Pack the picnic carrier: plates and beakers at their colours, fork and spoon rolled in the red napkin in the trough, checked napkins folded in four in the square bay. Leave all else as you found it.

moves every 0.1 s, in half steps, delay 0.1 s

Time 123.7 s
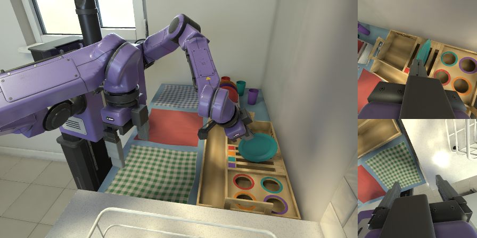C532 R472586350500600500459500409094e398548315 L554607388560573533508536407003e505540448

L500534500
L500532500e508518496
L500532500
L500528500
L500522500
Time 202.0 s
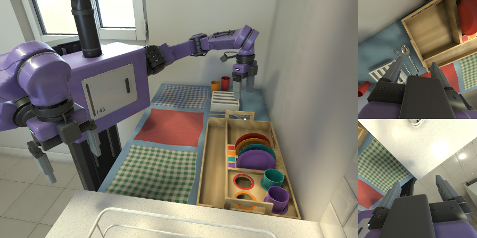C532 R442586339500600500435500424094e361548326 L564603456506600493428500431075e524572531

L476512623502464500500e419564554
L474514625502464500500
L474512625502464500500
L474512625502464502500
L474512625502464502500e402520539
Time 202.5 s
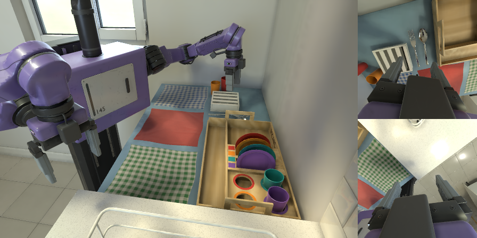C532 R442586339500600500435500424094e361548326 L559606481508599494447499415075e507587543

L474514625502464502500e398502537
L474512625504464502500e396492535
L474512625504464500500e399490527
L474510625502464500500e405500517
L474510625502464500500e418510508
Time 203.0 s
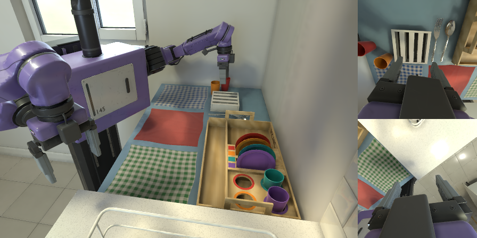C532 R442586339500600500435500424094e361548326 L554608508509600497473500404075e483589551

L474512623502464502500e424510504
L478518619502466502500e430504503
L483526609502470500500
L496536588502480500500
L505544564
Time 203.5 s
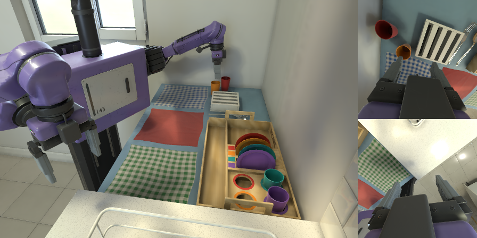C532 R442586339500600500435500424094e361548326 L549611530509600499494500400075e471591551

L512544543
L513538529
L509524516
L504512508500500500500
hold
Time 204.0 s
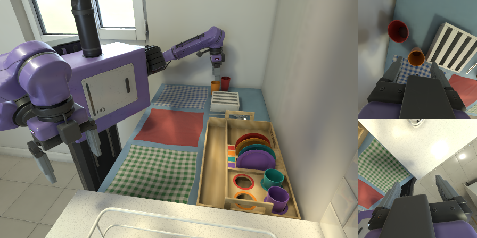C532 R442586339500600500435500424094e361548326 L551619540508600500499500400075e469597549

hold
hold
L500510500
L500522500
L500538502
L500546502e486522491
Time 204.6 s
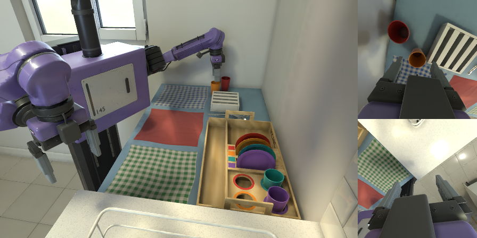C532 R442586339500600500435500424094e361548326 L551621540508600500499500400075e469598549

L498548502e482516493
L498544502e484514493
L498534500500500498500e488518491
L500526500
L500516500
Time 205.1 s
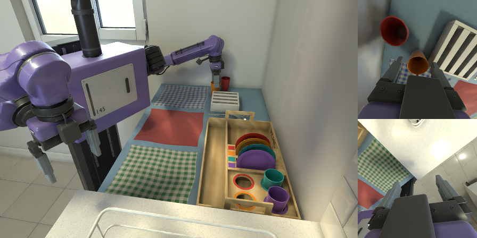C532 R442586339500600500435500424094e361548326 L551630541508600500499500400075e467602547

hold
hold
hold
hold
L500500500500500500496
hold
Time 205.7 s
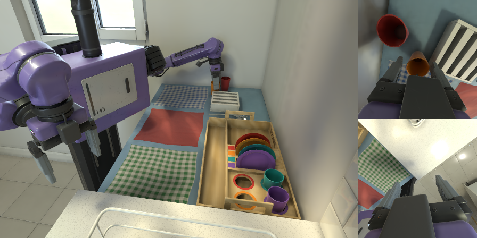C532 R442586339500600500435500424094e361548326 L551632541509600500499500400075e466604546

L500500500500500500496
hold
L500498500500500500496
hold
L500500500500500500496
